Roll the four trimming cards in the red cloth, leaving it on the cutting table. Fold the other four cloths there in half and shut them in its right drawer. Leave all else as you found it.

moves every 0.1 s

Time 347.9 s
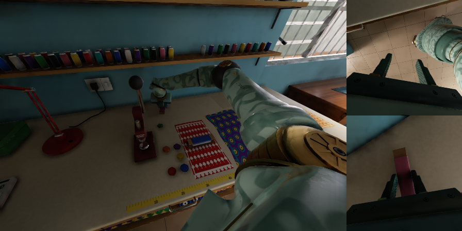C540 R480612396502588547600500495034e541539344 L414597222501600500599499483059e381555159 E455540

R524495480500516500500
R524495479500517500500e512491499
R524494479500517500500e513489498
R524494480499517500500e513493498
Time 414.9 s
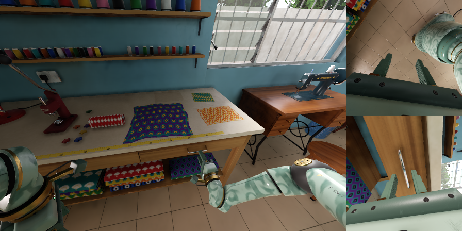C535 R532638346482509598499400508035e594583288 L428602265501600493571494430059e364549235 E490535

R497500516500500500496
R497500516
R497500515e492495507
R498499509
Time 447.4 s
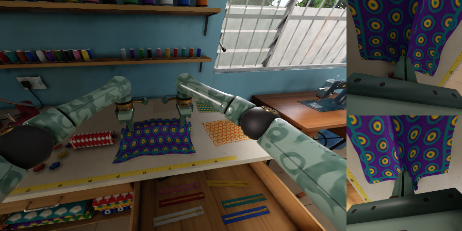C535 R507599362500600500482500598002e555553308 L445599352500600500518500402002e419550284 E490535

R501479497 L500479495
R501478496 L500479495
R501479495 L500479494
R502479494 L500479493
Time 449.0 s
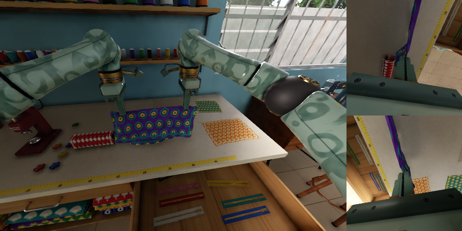C535 R509566350500600500482500598002e563532307 L447566339500600500518500402002e409530280 E490535

hold
hold
L500499499
hold
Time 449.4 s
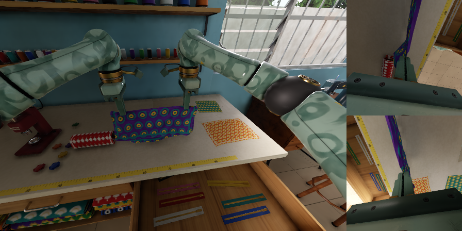C535 R509566350500600500482500598002e563532307 L447566339500600500518500402002e409530280 E490535

hold
hold
hold
hold
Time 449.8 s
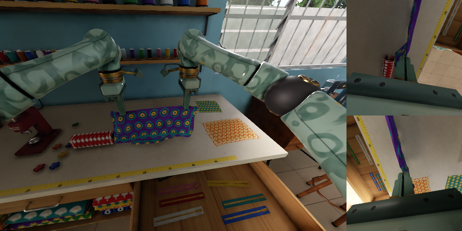C535 R509566350500600500482500598002e563532307 L447566339500600500518500402002e409530280 E490535

hold
hold
hold
hold
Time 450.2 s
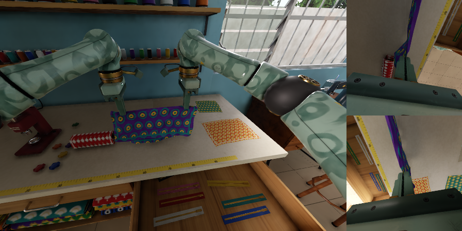C535 R509566350500600500482500598002e563532307 L447566339500600500518500402002e409530280 E490535

hold
hold
hold
hold
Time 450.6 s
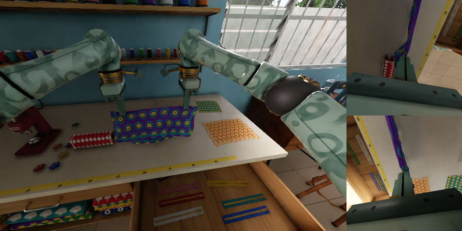C535 R509566350500600500482500598002e563532307 L447566339500600500518500402002e409530280 E490535

hold
hold
hold
hold
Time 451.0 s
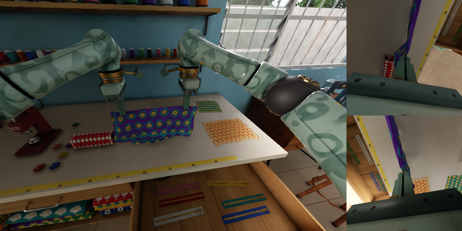C535 R509566350500600500482500598002e563532307 L447566339500600500518500402002e409530280 E490535

hold
hold
B497498500
B490491500
B481483500
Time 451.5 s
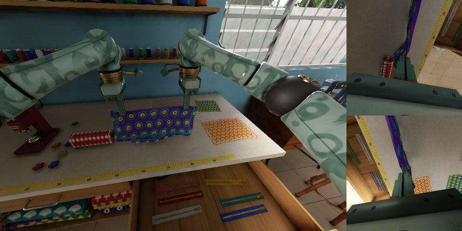C535 R509567350500600499482501598002e563532307 L447567339501600500518499402002e409530280 E490535

B473475500
B467469499
B463466499
B463466499
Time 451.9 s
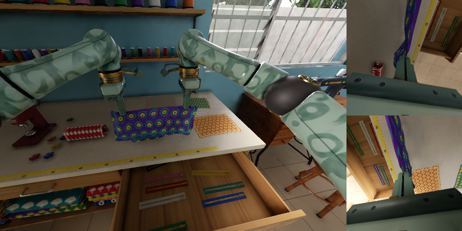C535 R509566350500600500482500598002e563532307 L447566339500600500518500402002e409530280 E490535

B465467499
R500499500 B468471499
B475478499
B483485499
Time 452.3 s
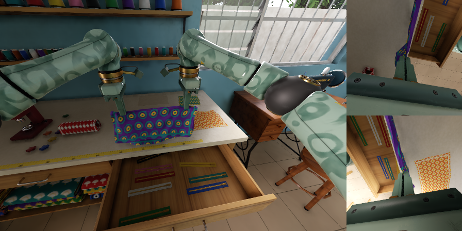C535 R509566351499600500482500598002e563532307 L447566339500600500518500402002e409530280 E490535

B493493500
hold
hold
hold
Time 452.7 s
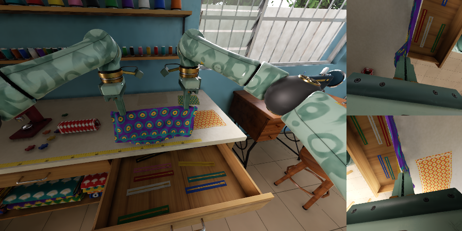C535 R509566350500600500482500598002e563532307 L447567339500600500518500402002e410530280 E490535

hold
hold
R500500500
hold
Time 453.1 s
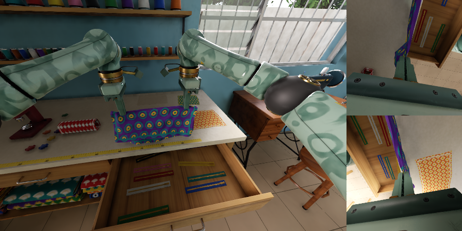C535 R509566351500600500482500598002e563532307 L447567339500600500518500402002e409530280 E490535

hold
hold
hold
hold
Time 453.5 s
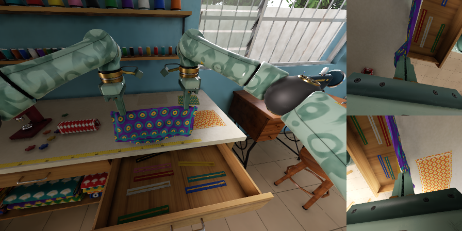C535 R509566351500600500482500598002e563532307 L447566339500600500518500402002e409530280 E490535

hold
hold
hold
hold
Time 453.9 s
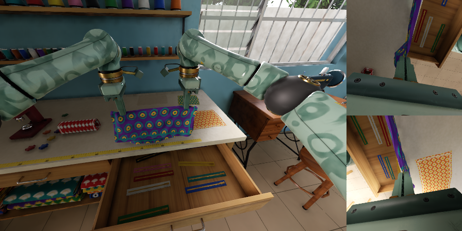C535 R509566351500600500482500598002e563532307 L447566339500600500518500402002e409530280 E490535

hold
hold
hold
hold
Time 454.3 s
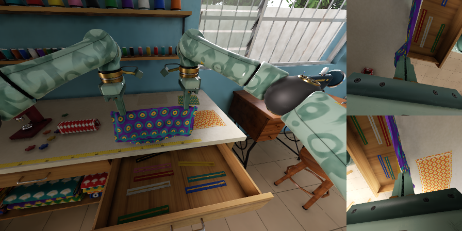C535 R509566351500600500482500598002e563532307 L447566339500600500518500402002e409530280 E490535

hold
hold
hold
hold
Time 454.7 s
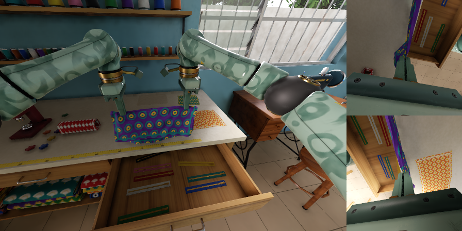C535 R509566351500600500482500598002e563532307 L447566339500600500518500402002e409530280 E490535

hold
hold
R502502488 L502502488
R503506477 L504506477
R504508473 L505508473
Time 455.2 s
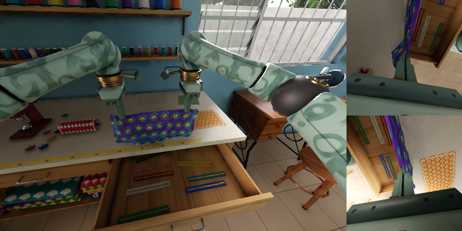C535 R509568346500600500483500598002e567532307 L448568335500600500518500402002e405531278 E490535

R504509475 L505509475500499500500
R503514480 L503513481
R502518486 L502517486
R501522492500499500500 L502521492
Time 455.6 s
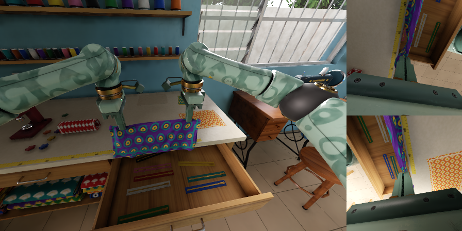C535 R511575337500600500482500598002e574535306 L449575326500600501519501402002e399534276 E490535

R500524495 L501524496
R500526497 L501526498
R500527499 L500527498
R500527499 L500527499
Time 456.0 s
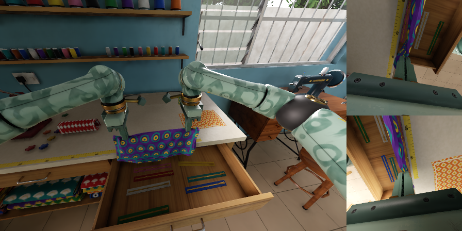C535 R511587337500600500482500598002e575543306 L450587325500600500519500402002e398541276 E490535

R500526499 L500526499
R501526499e501522499 L500526499
R501526499 L500526498
R501525497 L501524497
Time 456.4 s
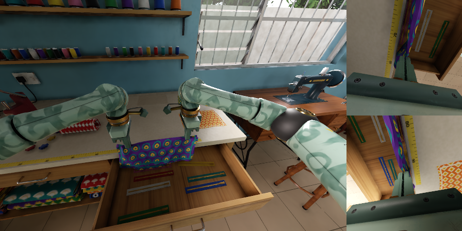C535 R511598336500600500482500598002e576552306 L450599325500600500519500402002e397549275 E490535

R501522495 L501521496
R501518493 L501517493
R501514490 L502515490e496514496
R502512489 L502512488
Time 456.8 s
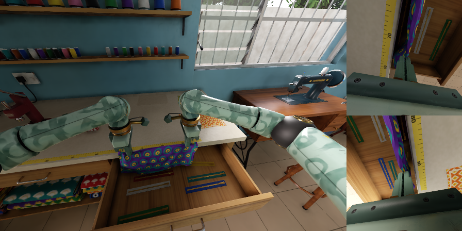C535 R511606333500600500482499598002e578557305 L450606322500600500518500402002e396555274 E490535

R502511488 L502511488
R502511487 L502511488
R503511488 L502511488
R502511488 L502511487
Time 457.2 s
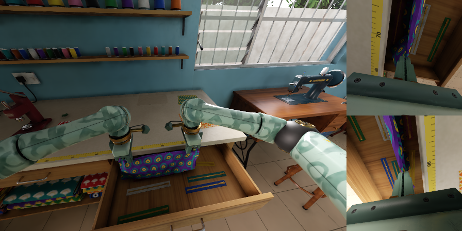C535 R512611328500600500482500598002e580561303 L451611317500600500519500402002e394558272 E490535

R502511488 L503511487
R502511488 L503511488
R502511488 L502511488
R502511488 L502511488
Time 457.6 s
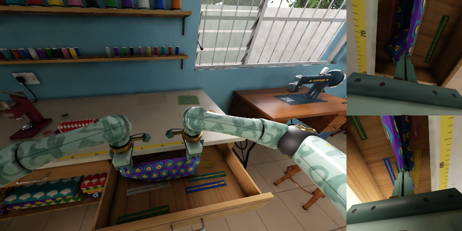C535 R513616323500600500482500598002e582564302 L452616312500600500519500402002e393561271 E490535

R502511488 L502511488
R503511488 L502511488
R503511488 L502511488
R502512488 L502511488
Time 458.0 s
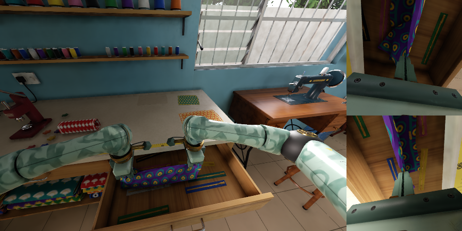C535 R514621318500600500482500598002e585567300 L453621306500600500518500402002e391564269 E490535

R501511488 L502511488
R502511488 L502512488
R502511488 L502511488
R503511488 L502511488
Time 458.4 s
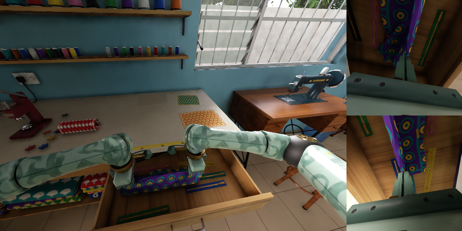C535 R515627312500600500482500598002e586570298 L454627301500600500519500402002e390568267 E490535

R502510489 L502510489
R501506493 L502506493
L501502497
hold
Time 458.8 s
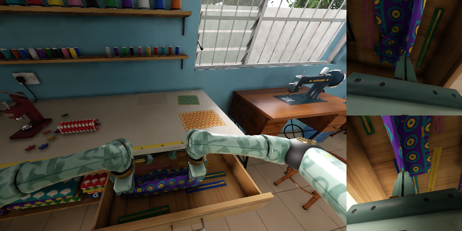C535 R516629310500600500482500598002e587572297 L455629299500600500519500402002e390570266 E490535

hold
hold
hold
R499499500
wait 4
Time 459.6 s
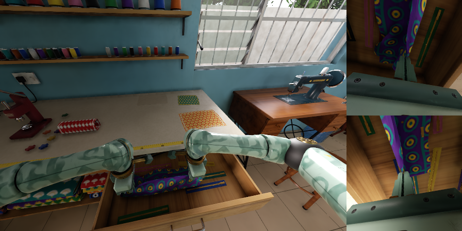C535 R515629310500600500482500598002e587572297 L455629299500600500518500402002e390570266 E490535

R500500499 L500500498
R501502497 L500502496
R501503495 L500503495
R501503495 L501503495
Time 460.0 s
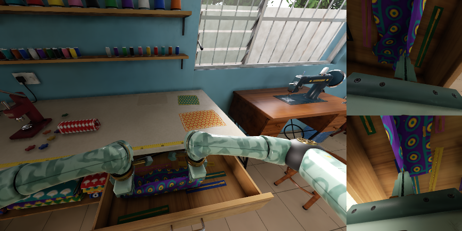C535 R516630309499600500482500598002e587572297 L455630298500600500518500402002e390570266 E490535

R501503495 L501503496
R501503495 L501503496
R501503495 L501503495
R501503495 L501503494
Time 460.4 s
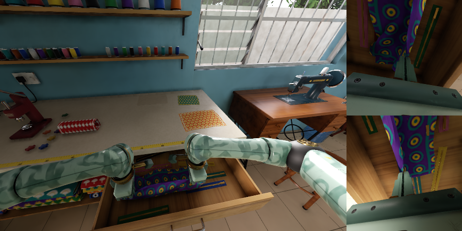C535 R516631307499600500482500598002e588573296 L455631296500600500518500402002e390571265 E490535

R501503495500500499500 L501503495
R501503495 L500503495
R501503496 L500503495
R501503496 L501503495
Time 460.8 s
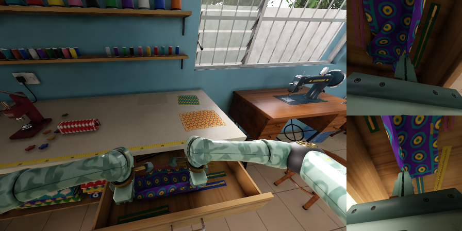C535 R516633305500600500482500598002e588574296 L455633294500600500519500402002e389572264 E490535

R501503495 L501503495
R501503495 L501503495
R501503495 L501503495
R501503495 L501503495
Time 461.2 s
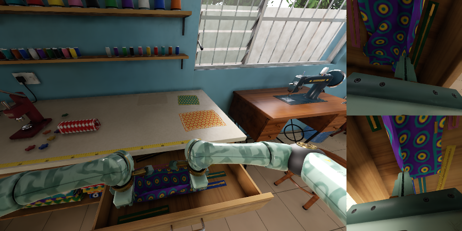C535 R517634303500600500482500598002e588575295 L456635292500600500518500402002e389573264 E490535

R501503495 L501503495
R501503496 L501502496
R501503496 L501502496
R501503495 L501503495
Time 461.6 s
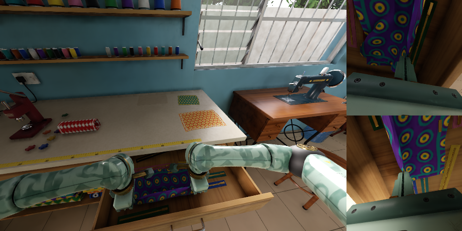C535 R517636302500600500482500598002e589576295 L456636290500600500519500402002e389574263 E490535

R501503495 L501503495
R501504495 L501503495
R501504495e501506496 L501503495
R501503495 L501504495
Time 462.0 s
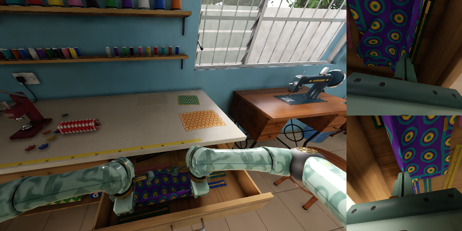C535 R517638300500600500482500598002e589578294 L457638288500600500518500402002e389575262 E490535

R501503495 L500503495
R501503495 L500503496
R500503496 L501503496
R500504496 L501504495
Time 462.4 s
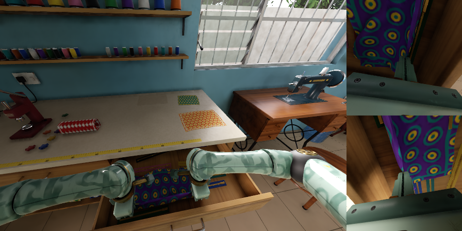C535 R518639298500600500482500598002e590579293 L457639286500600500519500402002e389576262 E490535

R501504495 L501504495
R501503495 L501503496
R501503496 L501503496
R501503496 L501503495
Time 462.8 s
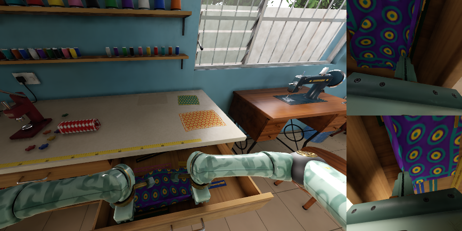C535 R518641296500600500482500598002e590580292 L457641284500600500518500402002e389578261 E490535

R501504495 L501503495
R500504495 L501503496
R500503496 L500504496
L500502497
